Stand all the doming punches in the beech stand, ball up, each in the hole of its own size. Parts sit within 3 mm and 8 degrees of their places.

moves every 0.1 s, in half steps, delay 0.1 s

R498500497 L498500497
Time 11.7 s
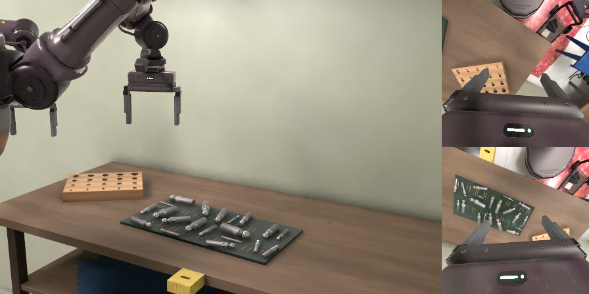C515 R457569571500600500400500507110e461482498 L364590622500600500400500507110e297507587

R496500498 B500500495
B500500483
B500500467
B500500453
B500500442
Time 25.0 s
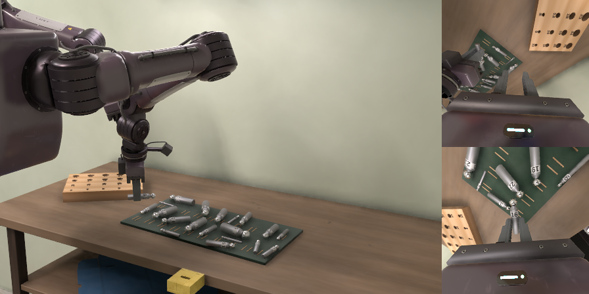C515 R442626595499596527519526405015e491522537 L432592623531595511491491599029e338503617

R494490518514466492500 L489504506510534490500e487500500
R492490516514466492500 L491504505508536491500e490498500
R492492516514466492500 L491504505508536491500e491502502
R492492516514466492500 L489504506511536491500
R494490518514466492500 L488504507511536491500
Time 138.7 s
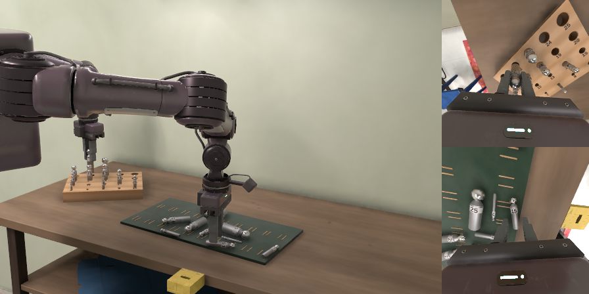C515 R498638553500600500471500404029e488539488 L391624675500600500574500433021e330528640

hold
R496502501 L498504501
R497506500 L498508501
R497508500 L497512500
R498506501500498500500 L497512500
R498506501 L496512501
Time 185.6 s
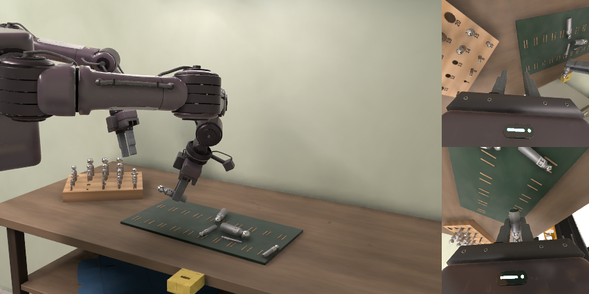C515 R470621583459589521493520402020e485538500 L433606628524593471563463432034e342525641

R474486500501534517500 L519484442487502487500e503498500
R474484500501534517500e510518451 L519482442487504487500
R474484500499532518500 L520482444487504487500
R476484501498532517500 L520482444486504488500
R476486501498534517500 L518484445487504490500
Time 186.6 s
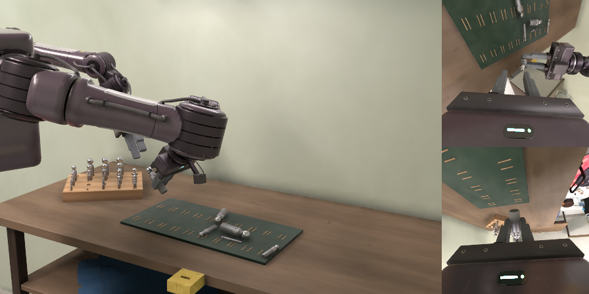C515 R458613582454574550431506428020e487549477 L446596597541576449547435440034e341529641

R483490501499522511500 L513510472491502492500
R490494500501512507500 L508512484494502495500
R493498501501506504500
R496498501 L497504500
hold
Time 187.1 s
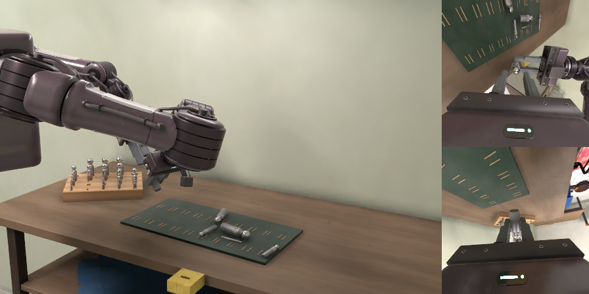C515 R455611583456570556421500439020e486553471 L449598591543571444543429444034e343532642

hold
L501508494
L509518485
L518532478
L523540472
L518536474e553508499
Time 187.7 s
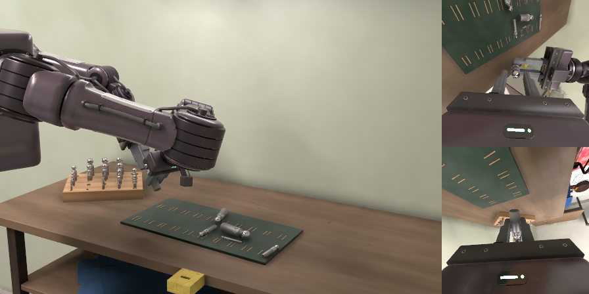C515 R455611583456571556421500439020e486552471 L451602588543571444543429444034e347534642

L511524484500500500500e540504496
L502510493
hold
hold
L497500500500500500466
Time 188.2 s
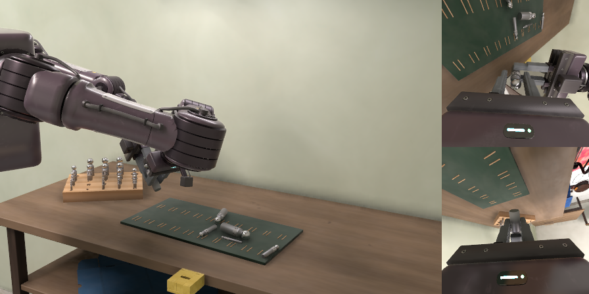C515 R455611583456571556421500439020e486552471 L455607584543571444543429444034e352535641

hold
L498502501
hold
hold
hold
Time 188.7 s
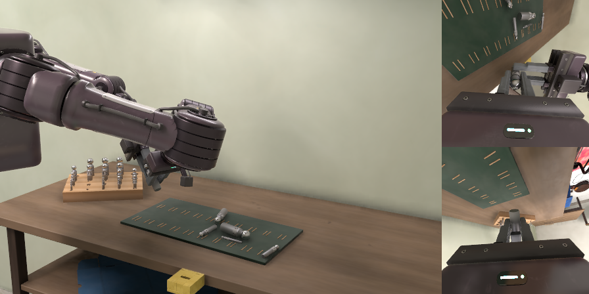C515 R455611583456571556421500439020e486552471 L455607584543571444543429444020e352535641

R497502500500500500510
hold
R497500500
hold
R497500500 L496498501
R501496494 L491492507
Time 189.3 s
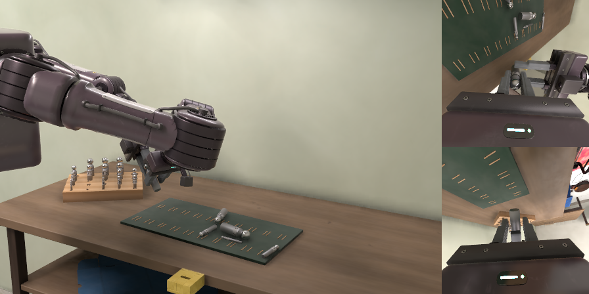C515 R455611583456570556421500439030e486552471 L455608584543571444543430444020e352536641

R509490488499502498500 L485484517
R522488480496506498500 L469480535504502502500
R538490473492512499496 L452482555509500505500
R549504469487520500500 L439492571513500510500
R558518470482526499500e499484473 L429502578515500513500
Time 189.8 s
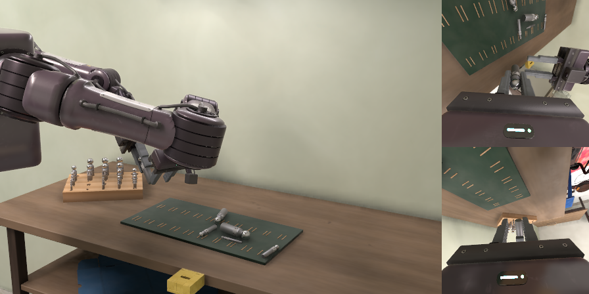C515 R461608578460573556418498443030e486550467 L449604591542574447545432441020e345533642

R561526470479530499500e499484476 L426506583515500513500
R562524472480530500500 L427506585517500512500
R561526470480530500500 L425508586518500514500
R561526470480530498500 L426506583518500514500e478482494
R561526468480530498500 L426506583518500514500e482482494
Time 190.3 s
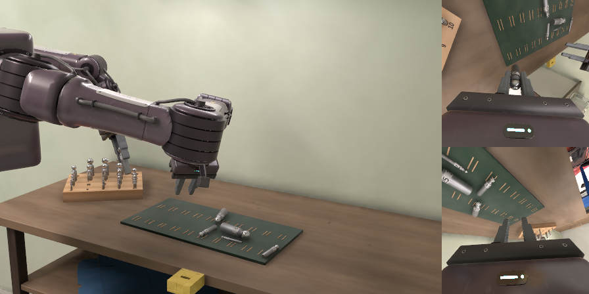C515 R478614570474582551406490468026e486547463 L430605613532585459552448432020e332529640

R561524468479528499500 L425506586518500514500
R561524470479528499500 L425508586517500515500
R559524472482530499500 L425508586517500515500
R559524469482530499500 L425506586518500514500
R560524466479528499500 L425504586518500514500
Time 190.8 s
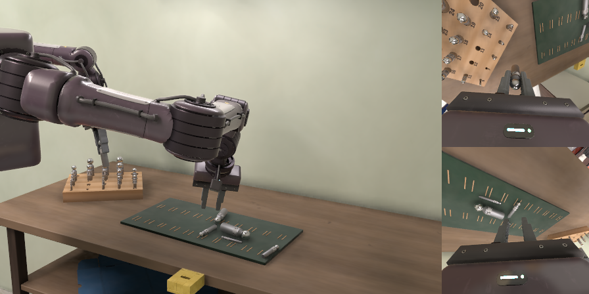C515 R496621561487591540401487498026e486546464 L410606636520594474558467425020e323527638

R558524467479530499500 L424504587519500515500
R557524469480530498500 L425506586519500515500e496494498
R559522469480528498500 L425506586518500514500e495490496
R559522469480528500500 L427506585518500514500
R558524467480530500500e504496538 L435516576517500512500
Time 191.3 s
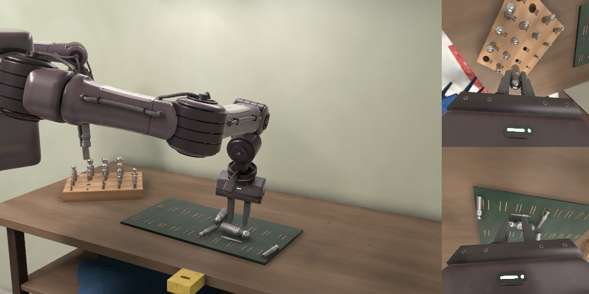C515 R513627552497597524404490528026e487546470 L390607659508599490561488421020e318526636

R555526467480530498500 L448530561513500510500
R548530470480528498500 L465550537508500507500
R537536476482526499500 L485562517
R525532483486520498500 L495554506
R513522490493512498500 L497536502
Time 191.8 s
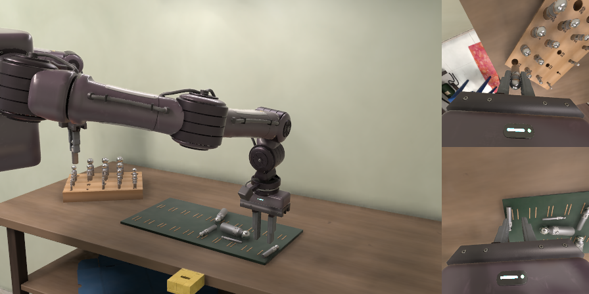C515 R528635544501600506416498554026e488547482 L379617673500600500561500421020e318528636

R502510493496506498500 L496516498
L496504498
R496500501
hold
L498502501
